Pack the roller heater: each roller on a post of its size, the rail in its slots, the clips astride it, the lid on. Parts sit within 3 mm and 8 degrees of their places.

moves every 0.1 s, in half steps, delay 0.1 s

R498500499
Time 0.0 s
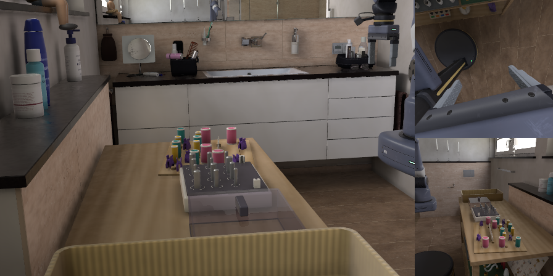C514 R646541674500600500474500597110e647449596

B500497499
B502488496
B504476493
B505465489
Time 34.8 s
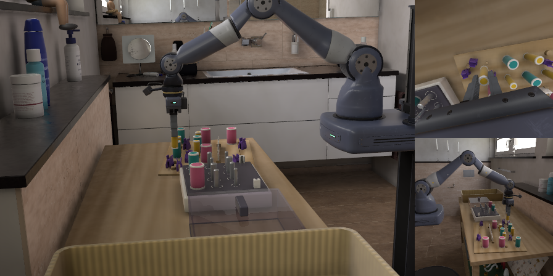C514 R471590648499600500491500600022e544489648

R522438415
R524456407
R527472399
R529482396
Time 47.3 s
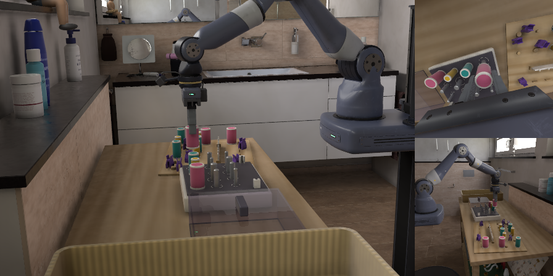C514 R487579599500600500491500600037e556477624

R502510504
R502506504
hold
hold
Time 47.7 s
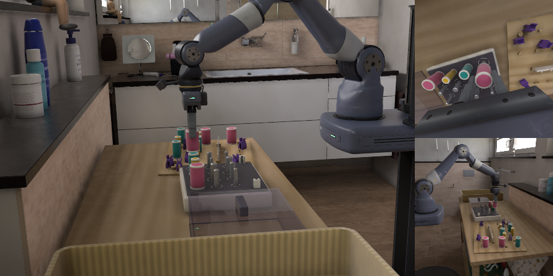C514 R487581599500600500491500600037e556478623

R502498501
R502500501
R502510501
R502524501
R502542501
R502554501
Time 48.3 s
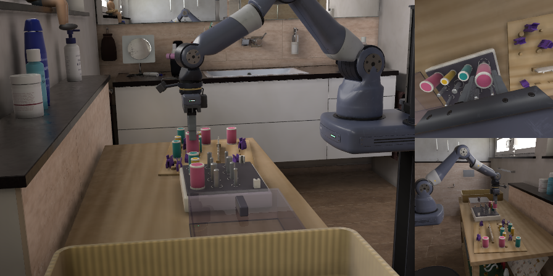C514 R487584599500600500491500600037e555479623

R502546501
R502534501
R503518502
hold
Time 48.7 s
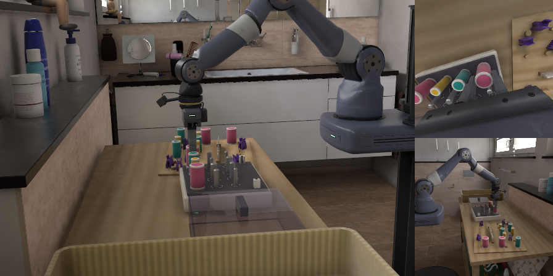C514 R487594599500600500491500600037e551484622

hold
R502498501
hold
hold
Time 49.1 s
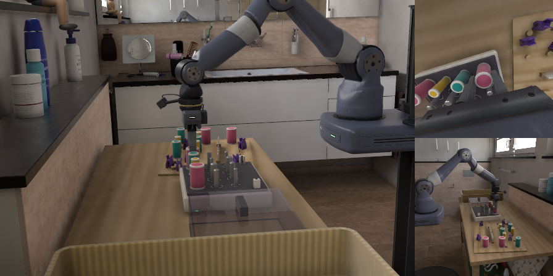C514 R487595599500600500491500600037e551484622

hold
R502498501499500502510
hold
R502498501500500500500
hold
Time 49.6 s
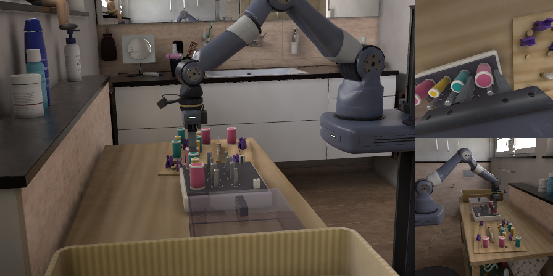C514 R487595599500600500491500600047e551484622

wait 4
R502498504
hold
hold
hold
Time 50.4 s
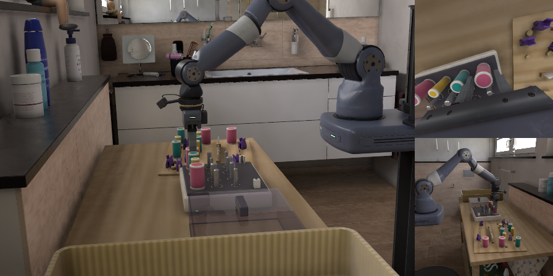C514 R487595599500600500491500600047e551484622

R503478502
R504458505
R503436518
R502428539500500500492
R503444572
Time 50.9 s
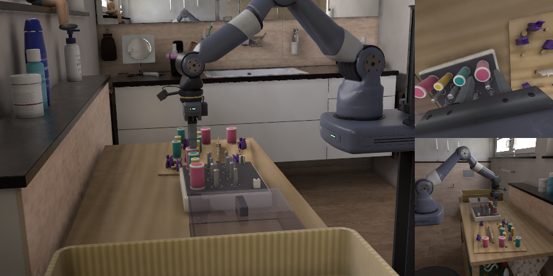C514 R487587601500600500491500600047e554480624

R503472598
R502490611
R502496611
R504500613
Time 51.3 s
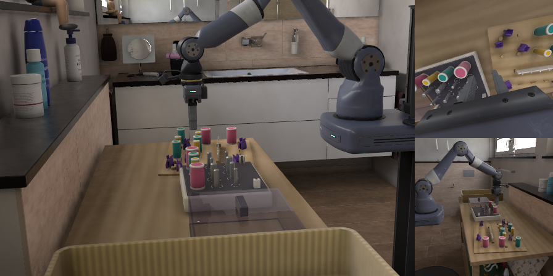C514 R487579619500600500491500600039e557473634

R504500613
R504504613
R504510608
R504522605
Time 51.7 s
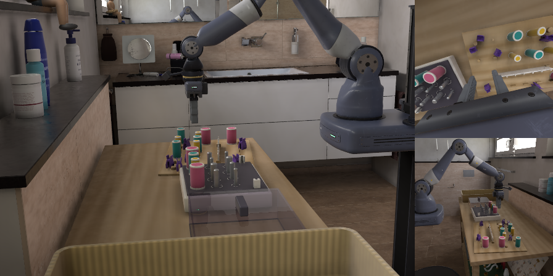C514 R488580644500600500491500600039e557472645

R503534598
R503550584
R502560562
R501552536
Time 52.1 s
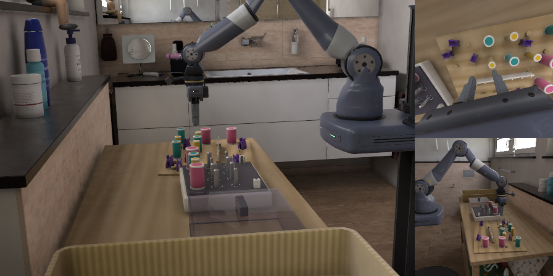C514 R488587665500600499491500600039e554476656

R501538514
R502524504
R503516499
R503512499
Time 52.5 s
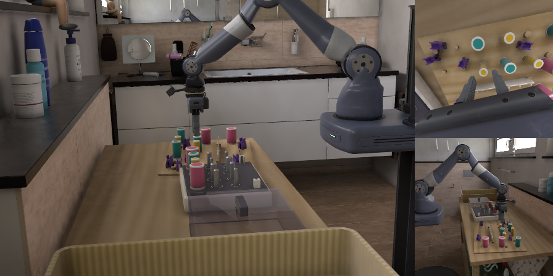C514 R488597670500600500491500600039e550481659

R503510499
hold
hold
hold
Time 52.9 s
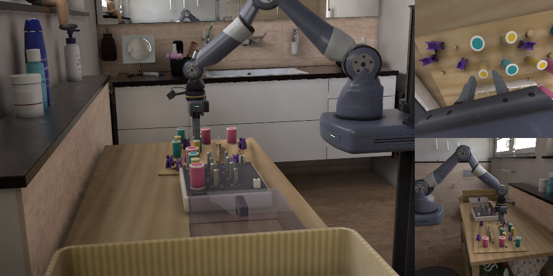C514 R488599670500600500491500600039e549482659

hold
R501500498
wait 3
R500500500
R501504498
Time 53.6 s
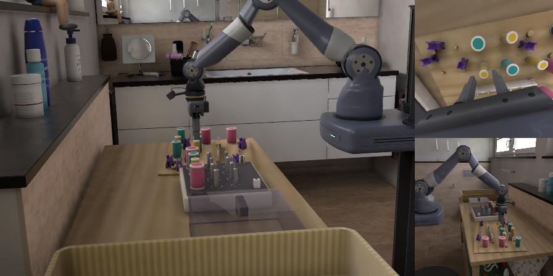C514 R488599669500600500491500600039e549482659

R501510498
R503512499
R502510501
R502508501
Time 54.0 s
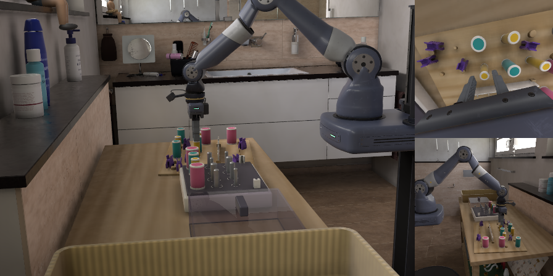C514 R488601669500600500491500600039e548483659

R502510501
R503510499
R503510499
R503510499
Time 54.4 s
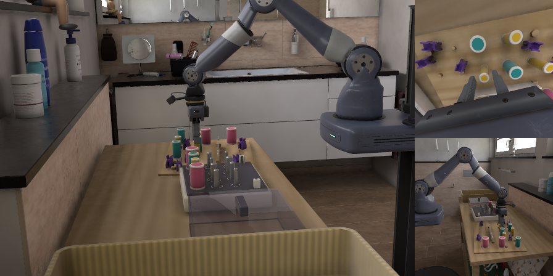C514 R488603669500600500491500600039e547485659

R502510501
R502508501
hold
hold
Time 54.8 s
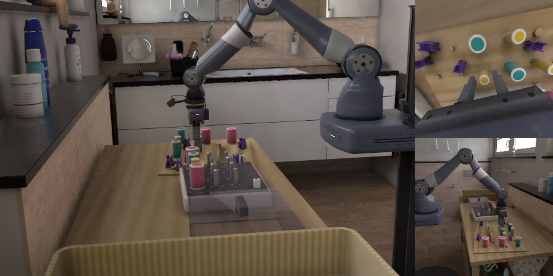C514 R488606669500600500491500600039e546486659

R500498500500500500479
hold
R503498499
hold
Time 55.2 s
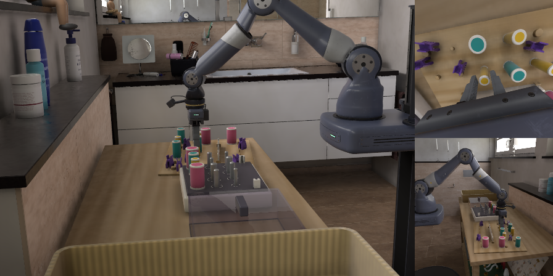C514 R488606669500600500491500600027e546486659

hold
hold
R502498501500500500494
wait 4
R501478498
R502454497
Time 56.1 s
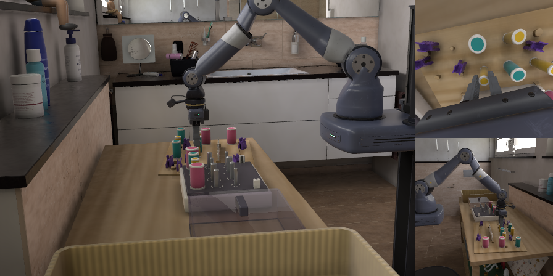C514 R488606669500600500491500600022e546486659

R505428489
R506414475
R508412453
R510422434
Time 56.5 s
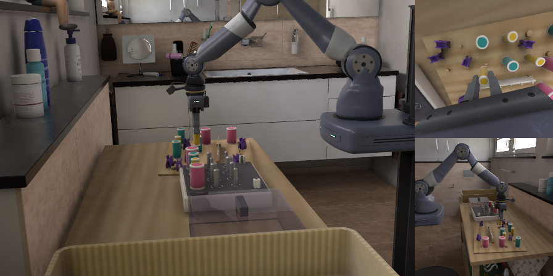C514 R488592666500600500491500600022e552478657

R516438416
R517454403
R516472397
R518484394
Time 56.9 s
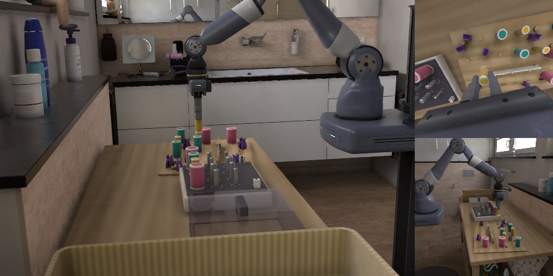C514 R491578649500600500491500600022e560469648

R518490394
R517496391
R519500392
R518500394
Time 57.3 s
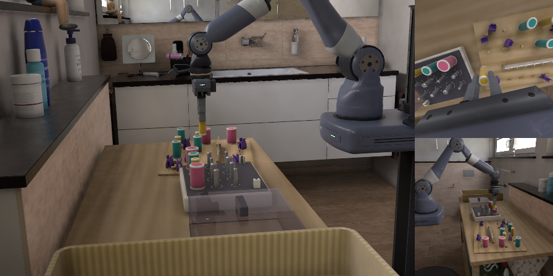C514 R495576625500600501491499600022e562468637

R517500391
R518502394
R517502403
R515504411
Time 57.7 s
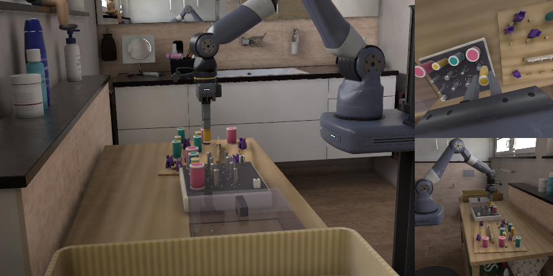C514 R498577602500600501491499600022e564469626

R511506436
R508506460
R504508482
R502510497
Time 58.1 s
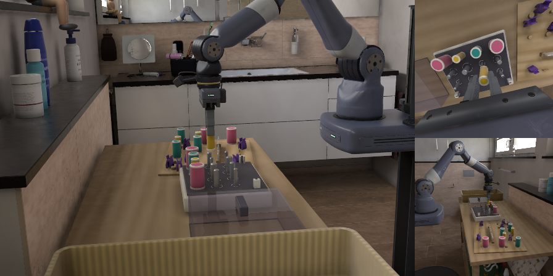C514 R501578587500600500491500600022e564472618

R501512503
R501512503
hold
hold
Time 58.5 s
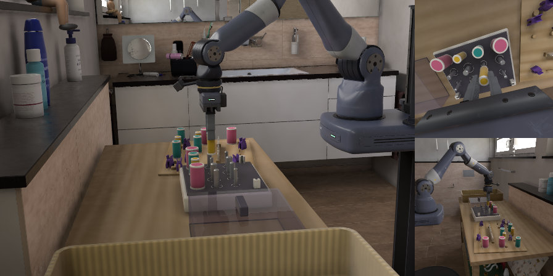C514 R501581586500600500491500600022e563473617

hold
hold
hold
R502498504
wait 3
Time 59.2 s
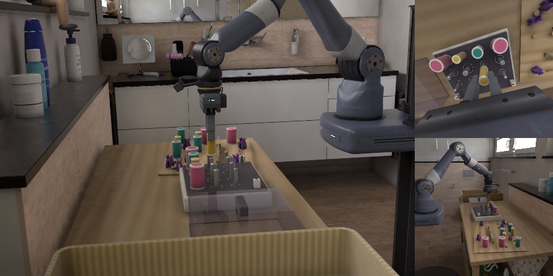C514 R501581586500600500491500600022e563473617

R502508501
R503518499
R503528499
R502534501
R501540503
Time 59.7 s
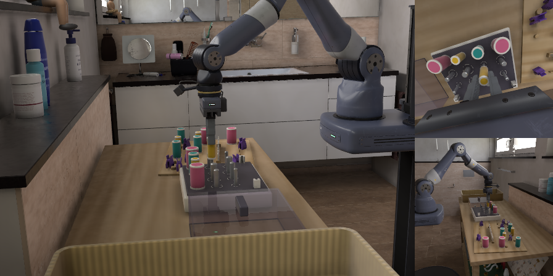C514 R501585586500600500491500600022e561475616

R501540503
R502532501
R503522502
R503510502
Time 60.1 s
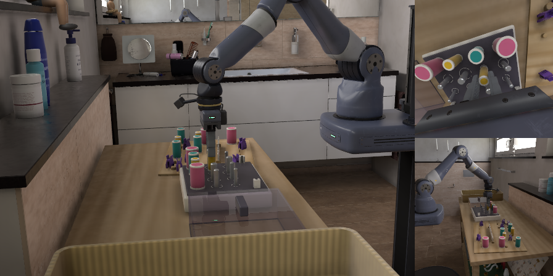C514 R501593586500600500491500600022e558479615

R501502503
hold
hold
R502498501
hold
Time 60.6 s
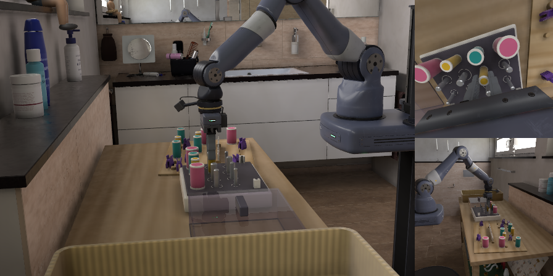C514 R501595586500600500491500600022e557480615

hold
hold
R501498503500500500510
R501498503500500500509
hold
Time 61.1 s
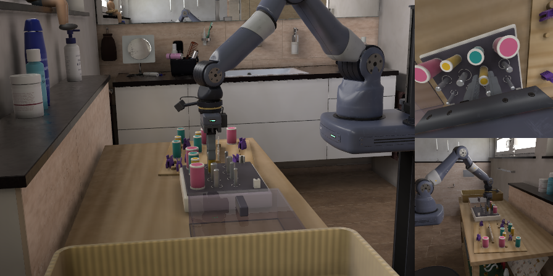C514 R501595586500600500491500600024e558480615

hold
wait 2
R502480501
R502460504
R498438515
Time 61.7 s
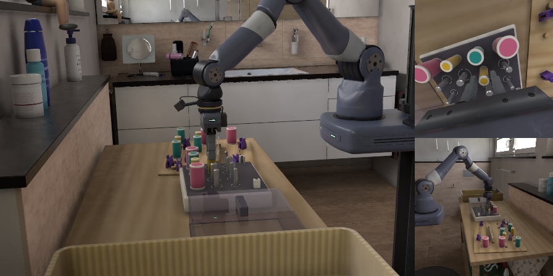C514 R501593586500600500491500600031e558479615

R491430530500500500515
R481448559
R470472587
R466488601
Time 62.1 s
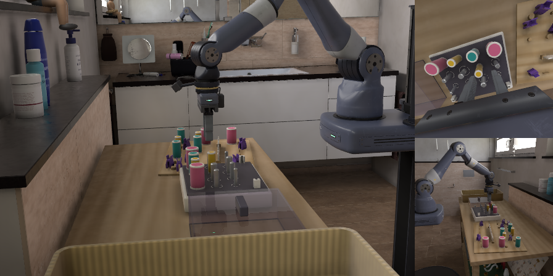C514 R498581592500600500491500600042e562473620

R466494601
R466496601
R465498603
R465498603
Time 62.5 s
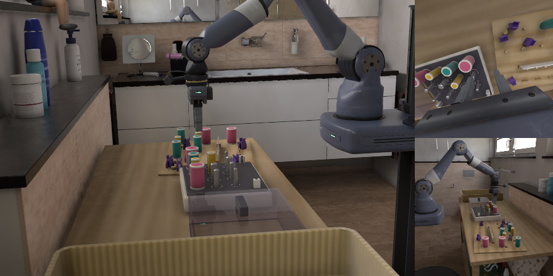C514 R491579614500600500491500600046e558472631

R465498603
R466500601
R466504601
R467510597
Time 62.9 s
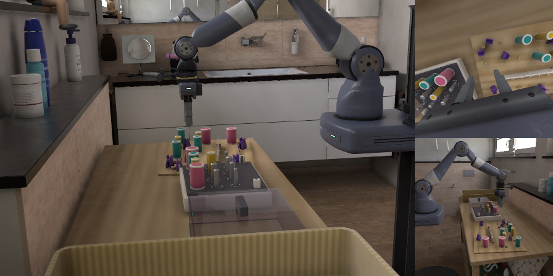C514 R483579636500600500491500600046e554475642

R466516599
R467526597
R470536592
R475548576
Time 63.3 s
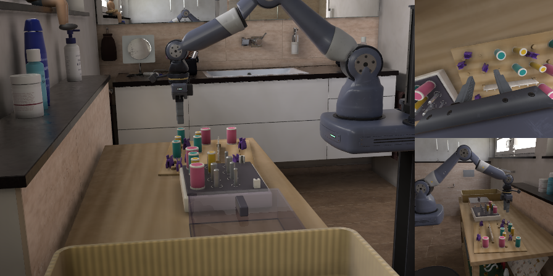C514 R475583657500600500491500600046e548482652

R482554552
R491548530
R497534512
R501520503
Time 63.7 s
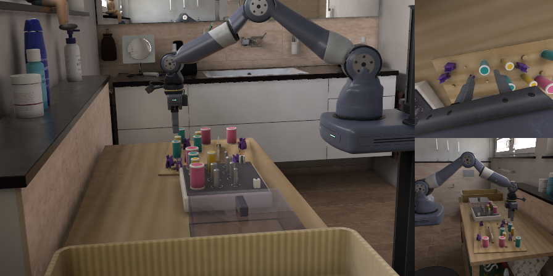C514 R471594670500600500491500600046e543492659

R503512499
R503510499
R501510498
hold
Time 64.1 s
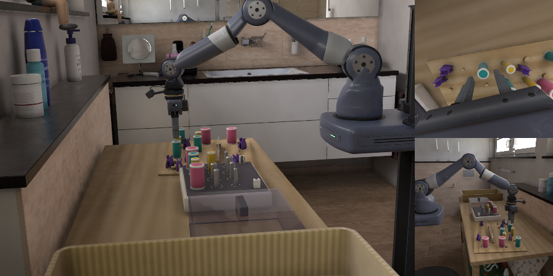C514 R470598670500600500491500600046e542494659

R502500501
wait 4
R501500498
R502500497
hold
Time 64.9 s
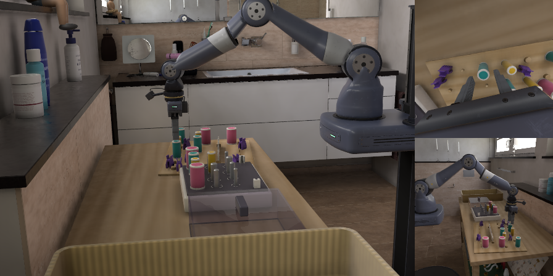C514 R470599670500600500491500600046e541495659

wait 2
R503500499
R503504499
R504508498
R504510498
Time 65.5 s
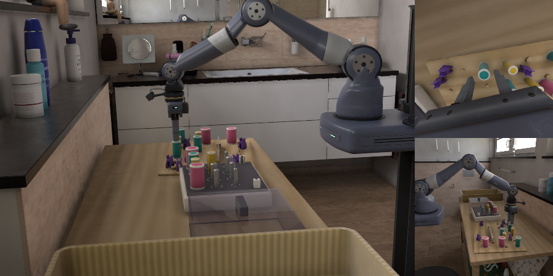C514 R471600670500600500491500600046e541495659

R503510499
R502510501
R500510500
R501510498
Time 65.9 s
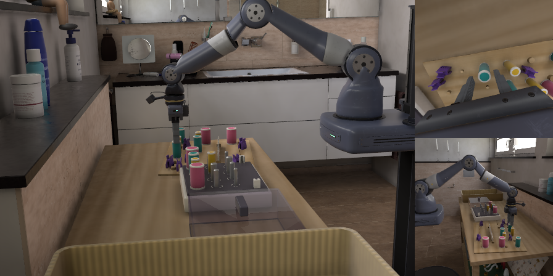C514 R471602669500600500491500600046e541496659

R503510499
R502510501
R502510501
R502508501
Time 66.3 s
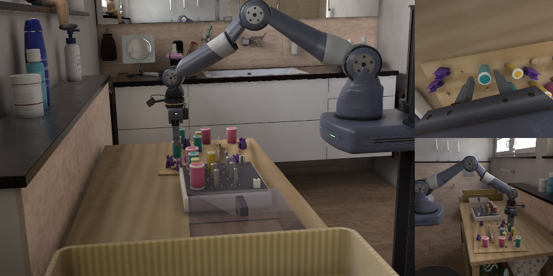C514 R471605669500600500491500600046e540498659

hold
hold
R503498499500500500478
hold
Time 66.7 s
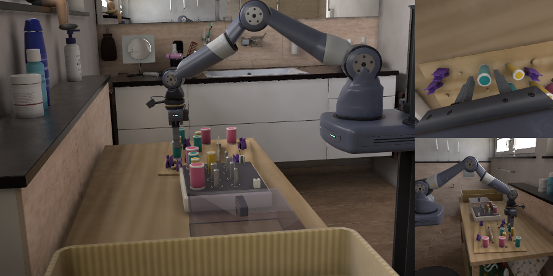C514 R471606669500600500491500600045e539498659

hold
R500498500
hold
hold
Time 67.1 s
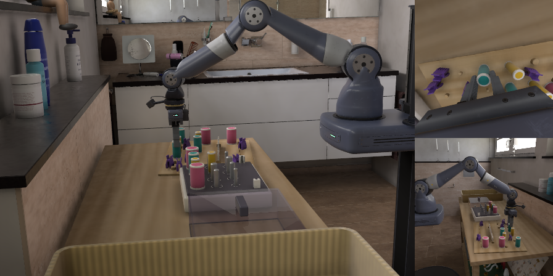C514 R471606669500600500491500600029e539498659

R503476499499500502494
R504452498
R506424490
R510410476
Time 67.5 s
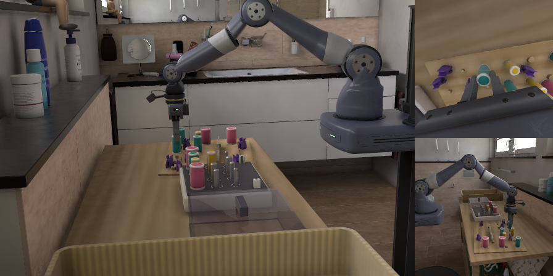C514 R471599669500600500491500600029e541495659

R520406456
R530416436
R538436418
R542458408
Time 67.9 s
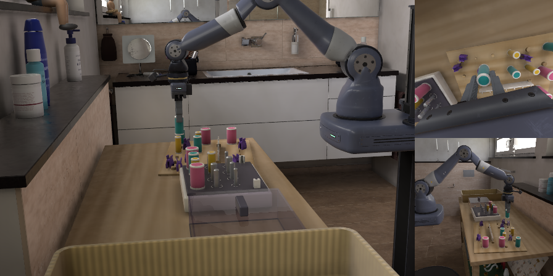C514 R476581658499600500491500600029e549482653

R544474401
R544486401
R544494398
R545498396
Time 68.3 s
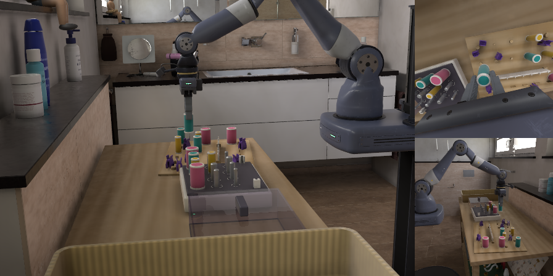C514 R485576636500600500491500600029e556473643

R545500399
R545500399
R544502405
R540504412
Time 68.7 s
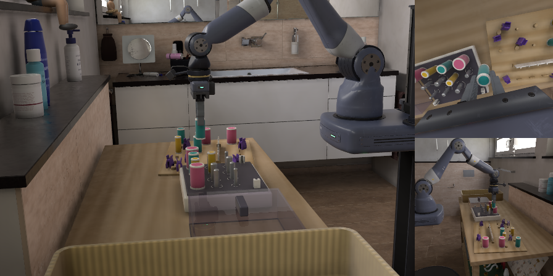C514 R494576614500600500491500600029e561469632

R530504432
R520506460
R510510483
R504512493
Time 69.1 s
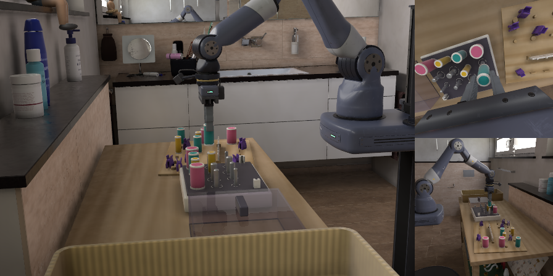C514 R500578601500600500491500600029e564469625

R501512498
R502510501
R502506504
R501502503
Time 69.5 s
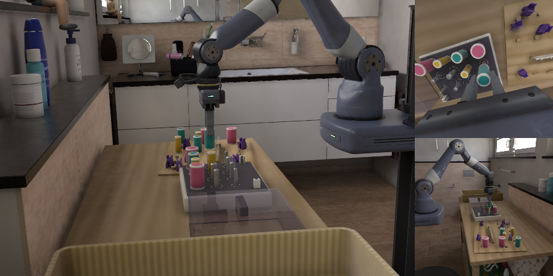C514 R500581600500600500491500600029e563470624

hold
hold
R502506501
R502518501
R502528501
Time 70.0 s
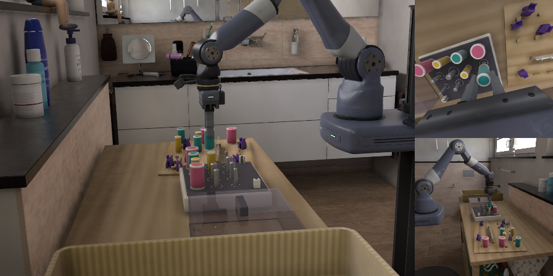C514 R500582600500600500491500600029e563470624

R502534501
R502538501
R502540501
R502534501
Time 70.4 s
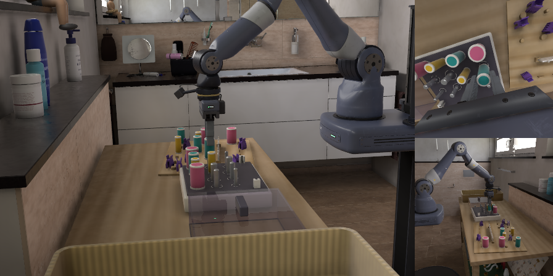C514 R500589600500600500491500600029e559474623

R503524502
hold
R503502502
hold
